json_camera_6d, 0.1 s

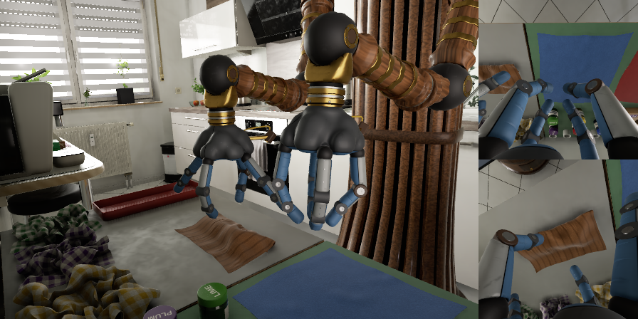R -28 99 741, 5 98 21, -53 20 -82, 84, tips 0 -52 179, 144 0 159, 0 51 179, -146 0 158. L 127 92 549, -5 99 14, 99 7 -14, 34, tips 0 27 179, 27 0 179, 0 -27 179, -26 0 179. Base. Camera 1100, -5 -97 -22
{"right": {"position": [-0.028, 0.099, 0.741], "rotation": [0.847, 0.070, -0.527, -0.529, 0.205, -0.823], "gripper": 0.084, "thumb": [0.000, -0.052, 0.179], "index": [0.144, 0.000, 0.159], "middle": [0.000, 0.051, 0.179], "ring": [-0.146, 0.000, 0.158]}, "left": {"position": [0.127, 0.092, 0.549], "rotation": [0.147, -0.129, 0.981, 0.988, 0.074, -0.138], "gripper": 0.034, "thumb": [0.000, 0.027, 0.179], "index": [0.027, 0.000, 0.179], "middle": [0.000, -0.027, 0.179], "ring": [-0.026, 0.000, 0.179]}, "base": [0.000, 0.000, 0.000]}

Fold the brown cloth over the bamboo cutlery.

{"right": {"position": [-0.026, 0.100, 0.744], "rotation": [0.798, 0.089, -0.596, -0.600, 0.199, -0.775], "gripper": 0.084, "thumb": [0.000, -0.052, 0.179], "index": [0.147, 0.000, 0.157], "middle": [0.000, 0.051, 0.179], "ring": [-0.146, -0.001, 0.158]}, "left": {"position": [0.127, 0.092, 0.549], "rotation": [0.147, -0.129, 0.981, 0.988, 0.074, -0.138], "gripper": 0.034, "thumb": [0.000, 0.027, 0.179], "index": [0.028, 0.000, 0.179], "middle": [0.000, -0.027, 0.179], "ring": [-0.027, 0.000, 0.179]}, "base": [0.000, 0.000, 0.000]}
